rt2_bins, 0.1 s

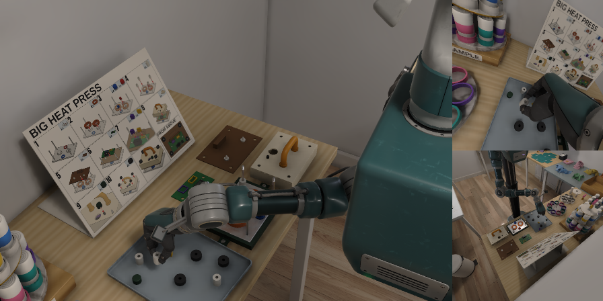R 508 -5 92, 7 19 -98, 96 -28 1, 5, tips 15 32 124, 16 59 126, 6 45 63, -10 42 56, -22 42 51. Base. Camera 37 559 1024, 35 -66 -66, -88 -47 -1

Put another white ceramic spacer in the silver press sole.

0 127 127 128 129 128 128 255 128 128 128 128 128 128 128 128 128 128 128 128 128 128 128 120 113 128
